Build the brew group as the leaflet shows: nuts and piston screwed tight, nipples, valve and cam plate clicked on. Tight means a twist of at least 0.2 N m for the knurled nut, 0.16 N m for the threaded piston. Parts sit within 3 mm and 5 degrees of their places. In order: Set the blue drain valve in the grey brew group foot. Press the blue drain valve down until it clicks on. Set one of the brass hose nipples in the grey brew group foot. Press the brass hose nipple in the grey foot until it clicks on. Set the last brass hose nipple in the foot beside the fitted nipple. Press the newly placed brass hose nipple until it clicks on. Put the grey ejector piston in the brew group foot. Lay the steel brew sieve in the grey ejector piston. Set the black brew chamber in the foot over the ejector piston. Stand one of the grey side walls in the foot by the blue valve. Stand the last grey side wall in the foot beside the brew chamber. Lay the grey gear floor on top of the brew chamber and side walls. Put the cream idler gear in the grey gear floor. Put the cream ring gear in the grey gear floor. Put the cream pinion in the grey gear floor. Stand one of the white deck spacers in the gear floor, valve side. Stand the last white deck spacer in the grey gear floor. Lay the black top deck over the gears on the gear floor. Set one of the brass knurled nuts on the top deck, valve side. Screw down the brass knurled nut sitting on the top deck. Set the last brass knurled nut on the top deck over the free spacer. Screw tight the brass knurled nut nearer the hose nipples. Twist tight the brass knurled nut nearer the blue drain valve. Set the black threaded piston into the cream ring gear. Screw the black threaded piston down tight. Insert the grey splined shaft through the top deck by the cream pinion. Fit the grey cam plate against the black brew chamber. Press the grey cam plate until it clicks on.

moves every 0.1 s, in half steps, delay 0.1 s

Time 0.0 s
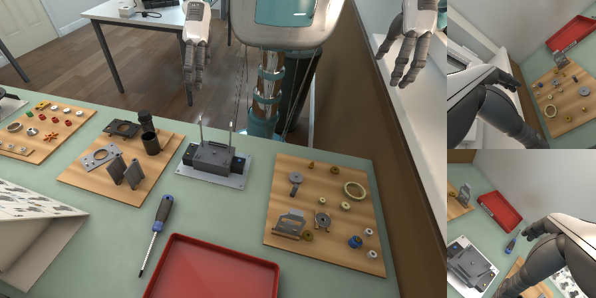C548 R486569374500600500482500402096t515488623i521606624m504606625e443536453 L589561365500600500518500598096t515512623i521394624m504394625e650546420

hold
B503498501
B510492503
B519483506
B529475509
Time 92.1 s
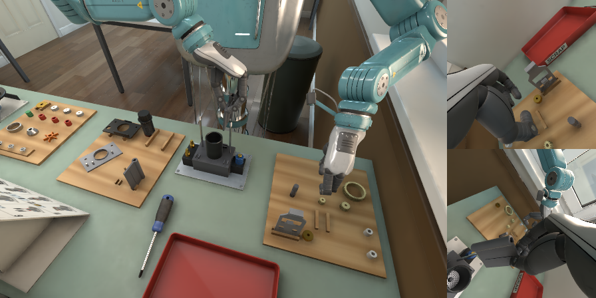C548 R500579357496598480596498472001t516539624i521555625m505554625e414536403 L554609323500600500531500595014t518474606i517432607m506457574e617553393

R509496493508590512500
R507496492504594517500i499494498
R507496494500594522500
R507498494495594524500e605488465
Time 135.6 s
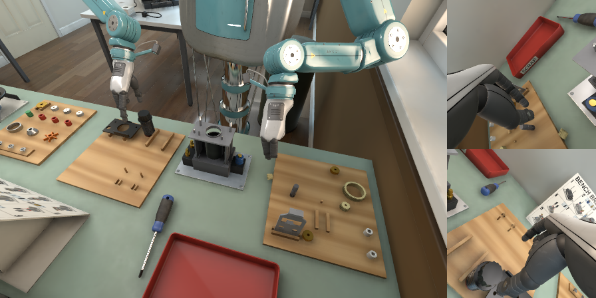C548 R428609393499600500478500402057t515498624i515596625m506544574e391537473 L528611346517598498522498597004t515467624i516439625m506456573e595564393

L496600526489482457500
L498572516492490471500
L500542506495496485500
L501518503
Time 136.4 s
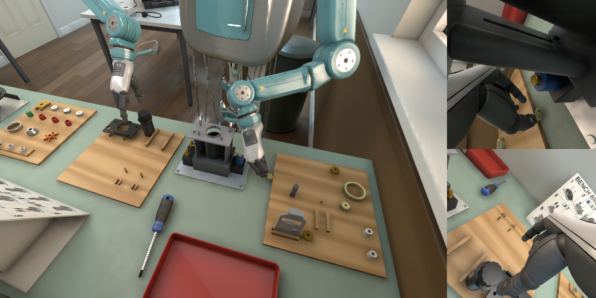C548 R428609393500600500478500402057t515498624i515596625m506544574e391537473 L528633351548587496508500600014t515473624i515433625m506456574e576574398

L515530500502494501500
L518532499
L515530500
L513524499
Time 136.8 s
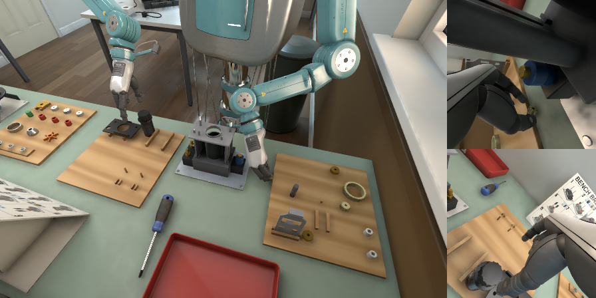C548 R428609393500600500478500402057t515498624i515596625m506544574e391537473 L531638351549587498505499600014t515473624i515433625m506456574e576574399

L507514499499500502500
hold
hold
Lt500498500i500501500
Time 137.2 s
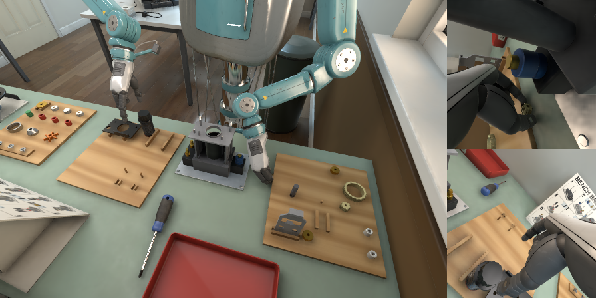C548 R428609393500600500478500402057t515498624i515596625m506544574e391537473 L533641351548588498505500600013t515474624i515433625m506456574e577575399

Lt500495500i500503500
hold
Lt500496500i500504500
Lt500496500i500504500
Li501505500
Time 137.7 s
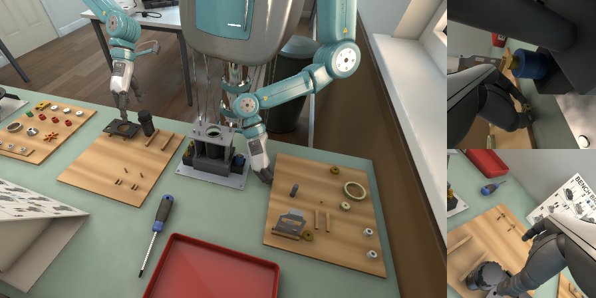C548 R428609393500600500478500402057t515498624i515596625m506544574e391537473 L533641351548588498505500600008t515469624i515435625m506456574e577575399

Lt501496500i501505500
Li501506500
Lt500497500i501507499
Lt500501500i501508499
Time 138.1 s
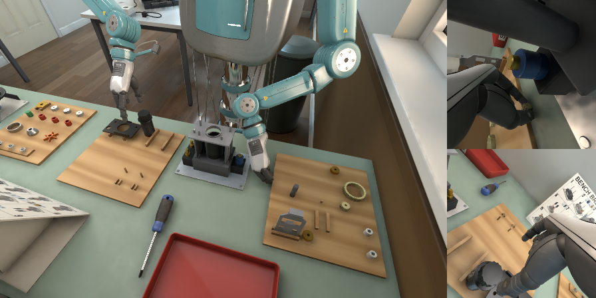C548 R428609393500600500478500402057t515498624i515596625m506544574e392537473 L533641350548588497505500600003t515465624i515438626m506456574e577575399

Lt500497499i501506498
Lt501493498i502508498m500500497
Li501506498
L500504504t501492498i501507498m500500497
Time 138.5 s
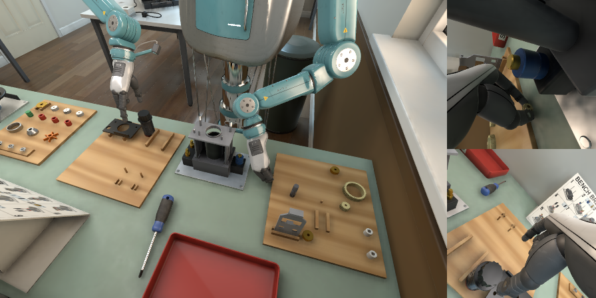C548 R428609393500600500478500402057t515498624i515596625m506544574e392537473 L533641350548588497505500600002t515465624i516440626m506456573e577575399

Lt501493498m500500497
Lm500500497
Lm500500497
L501502503
L501490503m500500497
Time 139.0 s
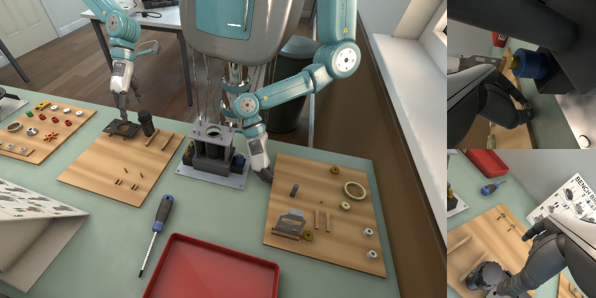C548 R428609393500600500478500402057t515498624i515596625m506544574e391537473 L533641351548588497505500600001t515465624i515440626m507456568e577575399

L501474503500500500500
L507460509494496510500t500496499i501506498
L520454521485490522500i501505498
L538462535473480545500i501505499m500500501
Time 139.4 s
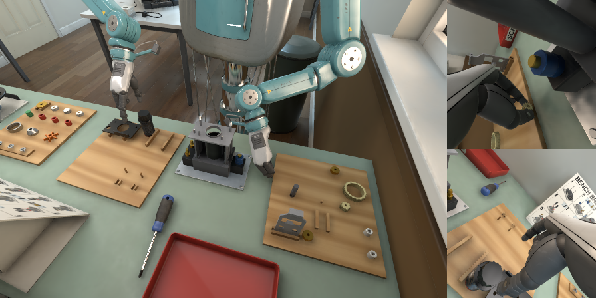C548 R428609393500600500478500402057t515498624i515596625m506544574e391537473 L534635352543590496503503600002t515465624i516440626m507456566e580574400

L551476540462470567500e611474560
L552488526461466581500e609464561
L544498498462464588500t501494498i500506498e587464557
L532508470469466587500e555474544
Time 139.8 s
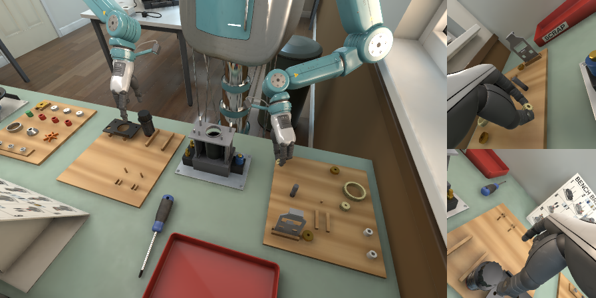C548 R428609393500600500478500402057t515498624i515596625m506544574e391537473 L542631357499597476475523594002t515465624i516440626m507456567e601569410

L519516454477472579500t501492498i501508498m500500499e524490531
L510522459486480557500t501493498i501506498e503502519
L504522474493488534500i501507498
L501514487t501494498i501506498m500500499
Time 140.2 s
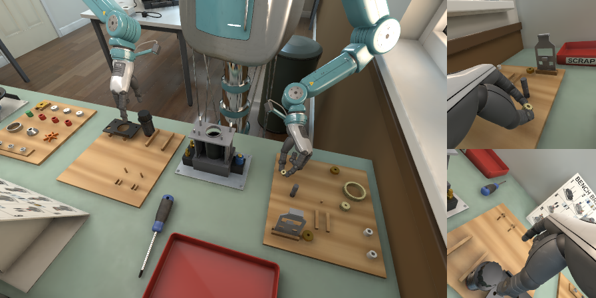C548 R428609393500600500478500402057t515498624i515596625m506544574e391537473 L544634349460582459448517584002t515465624i516440626m507456566e608566417

Lt501496499i501505499m499500500
L500500500500500500500m500500501
Lt501495499m500500502
L500500500
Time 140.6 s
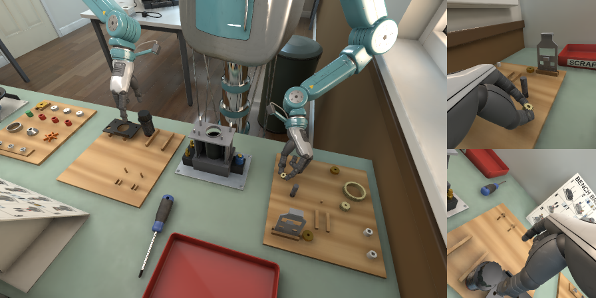C548 R428609393500600500478500402057t515498624i515596625m506544574e391537473 L544635348457580458446515583002t515466624i516440626m507456567e607567418

L501508498499500502500
L502516496498500506500
L501518498
L500512500
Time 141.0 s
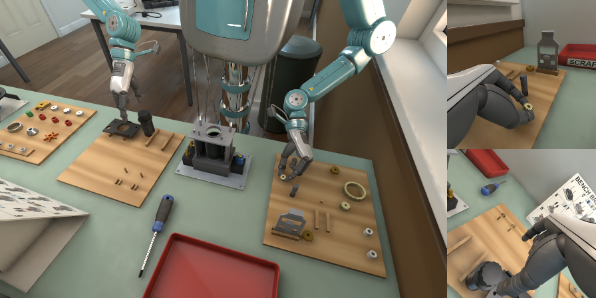C548 R428609393500600500478500402057t515498624i515596625m506544574e391537473 L544637347455578457446515583002t515465624i516440626m507456567e607567418

L500506500
hold
L502502501
hold
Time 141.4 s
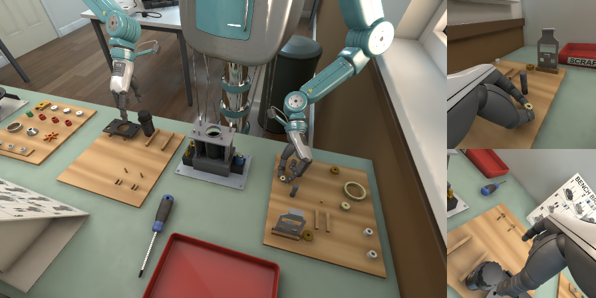C548 R428609393500600500478500402057t515498624i515596625m506544574e391537473 L544638347455578457446515583002t516465624i516440626m507456567e606568419

Lt501496499i500503499
Lt500499500i500501500
Lt500501500i500499500
Lt500502500i500499500
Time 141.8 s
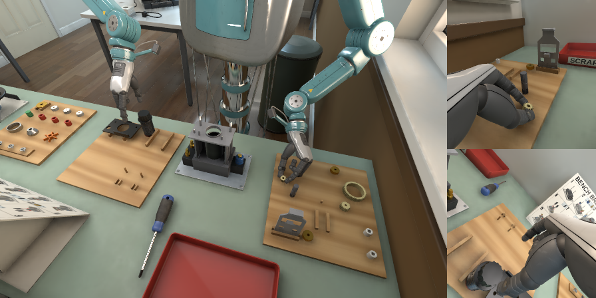C548 R428609393500600500478500402057t515498624i515596625m506544574e391537473 L544638347455578457446515583003t516466625i516439626m507456567e606568419

Lt500502500i500498500
Lt500503500i500498500
Lt500506500i500494500m500500501
Lt499511500i499493499m500500502
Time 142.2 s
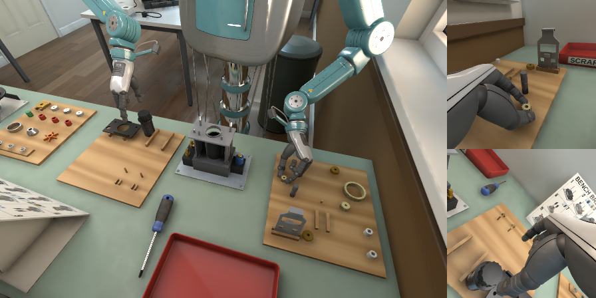C548 R428609393500600500478500402057t515498624i515596625m506544574e391537473 L544638347455578457446515583006t516468624i516437626m507456568e606568419

Lt499511500
Lt499510500m500500502
Lt499508500i500499500m500500502
Lt498507500m500500502
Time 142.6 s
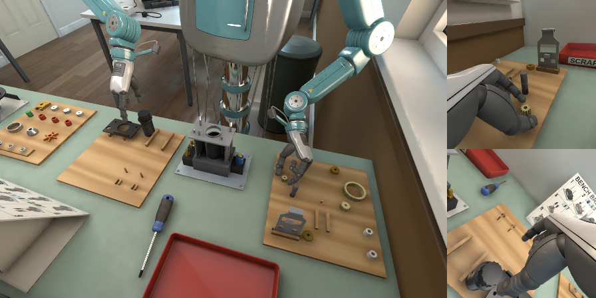C548 R428609393500600500478500402057t515498624i515596625m506544574e391537473 L544638347455578457446515583018t516476624i515431625m507456570e606568419

Lt498505500m500500502
Lm500500502
Lt498503501m500500502
Lt497503501
L500500500m499500502
L500490500t497502501
L500476500m500500501
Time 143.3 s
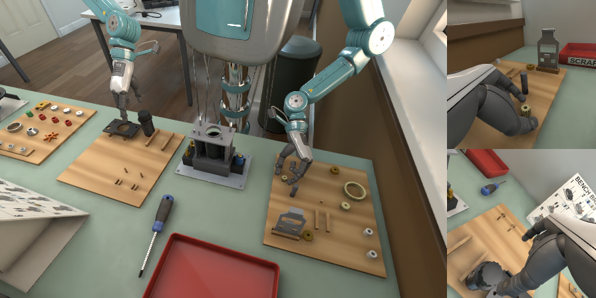C548 R428609393500600500478500402057t515498624i515596625m506544574e391537473 L544638347455578457446515583019t516478624i515430625m506456573e606568419

L499468497t500498500
L498470499t501496500
L500482500
Lt501497500
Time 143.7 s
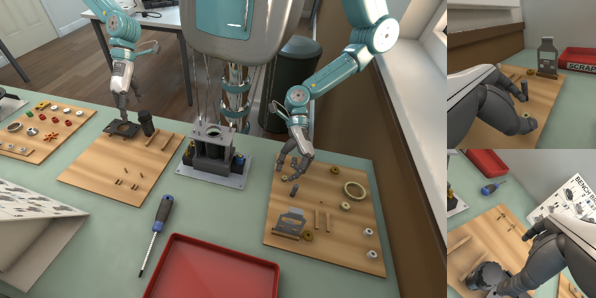C548 R428609393500600500478500402057t515498624i515596625m506544574e391537473 L544632347455578457446515583020t514478625i515430625m506456574e609566418

hold
hold
L498496499502506490500t501497499i500502499
L499490497507516477500t501492498i501507498m500500498
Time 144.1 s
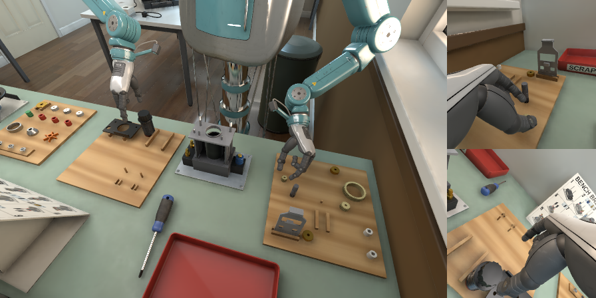C548 R428609393500600500478500402057t515498624i515596625m506544574e391537473 L544632347456579457446515583017t515475625i515430625m507456574e609565418

L496482494515530457500t500497500i500502500m499500500e518468440
L494478493526546441500t501494499i501506499m500500498e514454417
L494482493534554438500t501489497i501511497m500500497e508450411
L493488495536554443500t500504501i499498501m500500501e496456419
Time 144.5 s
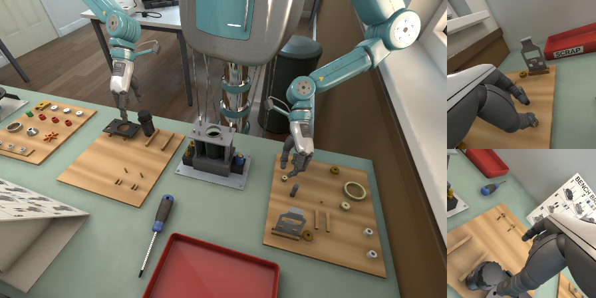C548 R428609393499600500478500402057t515498624i515596625m506544574e391537473 L544628347477595478475516596007t516469623i516436624m506456573e611560407

L494502498530542458500
L497512497521526476500
L500512500510512491500
L500504500503504497500
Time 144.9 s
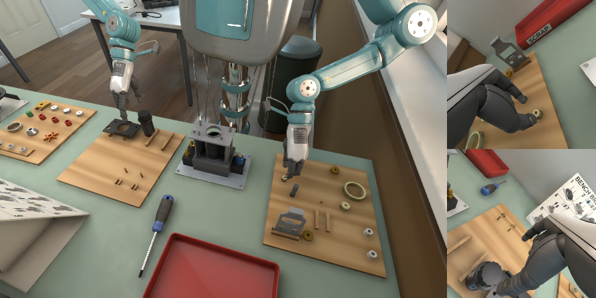C548 R428609393499600500478500402057t515498624i515596625m506544574e391537473 L544629347500600499503501600013t515473625i515433626m506456574e610554395

L500500500i500499500
hold
L500502500
L499516497
L500532496499500502500
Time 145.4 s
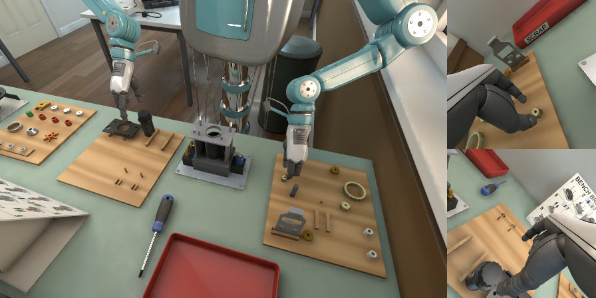C548 R428609393500600500478500402057t515498624i515596625m506544574e391537473 L544630347500600500504500600014t515474625i515432626m506456574e609554395

L500538496
L501536498
L500522500
hold
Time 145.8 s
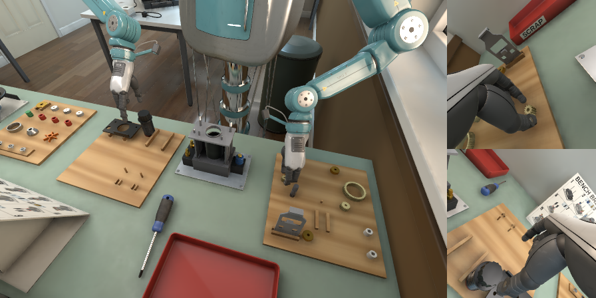C548 R428609393500600500478500402057t515498624i515596625m506544574e391537473 L544637346500600500504500600014t515474625i515432626m506456574e607557396

hold
Lt500496500i500503500
L500500500t500493500i500506500
hold
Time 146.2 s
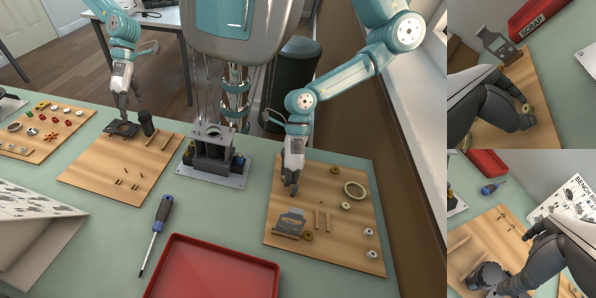C548 R428609393500600500478500402057t515498624i515596625m506544574e391537473 L544638346500600500504500600010t515471625i515435626m506456574e607558396

Lt500494500i500506500
Lt500494500i501506500
Lt500495500i501506500
Lt500497499i500504499
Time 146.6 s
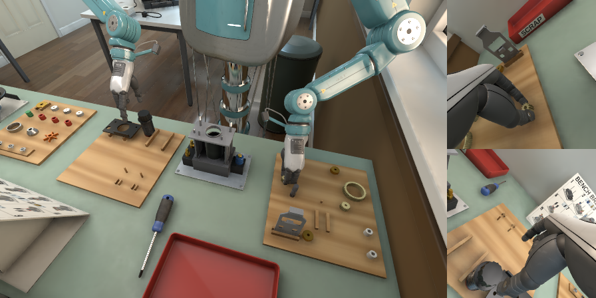C548 R428609393500600500478500402057t515498624i515596625m506544574e391537473 L544638346500600500504500600003t515466625i516440626m506456574e607558396

Lt501494497i501506497m500500497
hold
Lt500491498i501508498m500500497
Lm500500497
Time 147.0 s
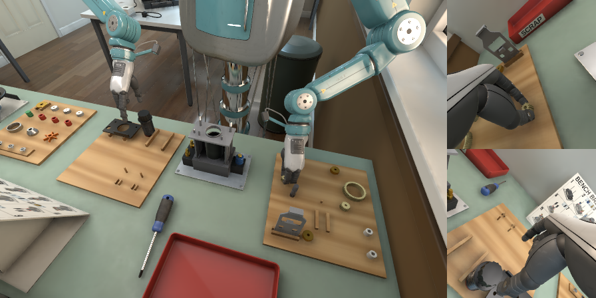C548 R428609393500600500478500402057t515498624i515596625m506544574e391537473 L544638346500600500504500600002t516466624i516441625m506456572e607558396

hold
Lm500500497
L500498500
L500486500t501492498m500500497
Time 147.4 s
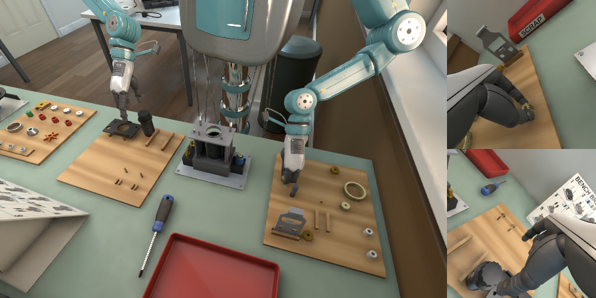C548 R428609393500600500478500402057t515498624i515596625m506544574e391537473 L544638346500600500504500600002t515465625i516440626m506456568e607558396

L496466500500502500500
L481438503500504500500
L460412508500508500500
L436402513500512500500e488488471
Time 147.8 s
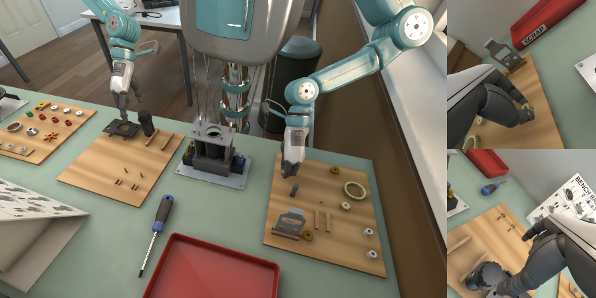C548 R428609393499600500478500402057t515498624i515596625m506544574e391537473 L541628347499600500506501600002t515465625i516441626m506456566e608555395

L420404517500514500500e468504468
L408408519500514500500e450518469
L403414521501514498500e433528468
L399420521501514498500e417530466
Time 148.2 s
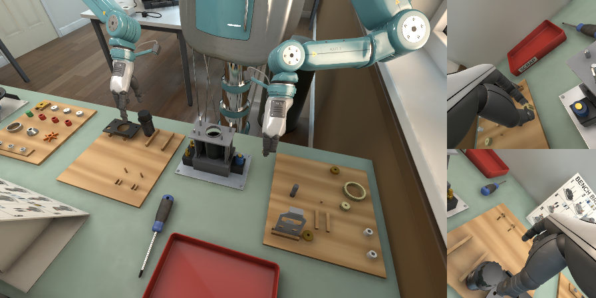C548 R428609393499600500478500402057t515498624i515596625m506544574e391537473 L524608351499600499516501599002t515465625i516441626m506456566e603556389

L396428523502516501500
L403448521502516501500
L417474518500514500500
L448502511500510500500
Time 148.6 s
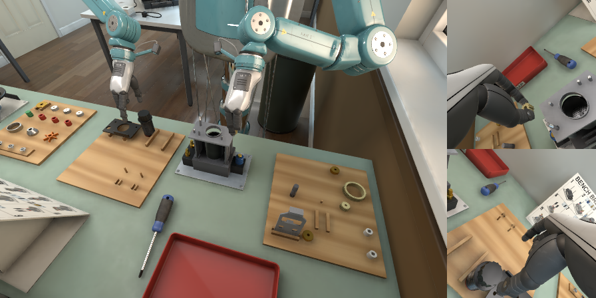C548 R428609393499600500478500402057t515498624i515596625m506544574e391537473 L503595355500600500527500596002t515465625i516441626m506456566e584561383

L474520505
L491518501
hold
hold
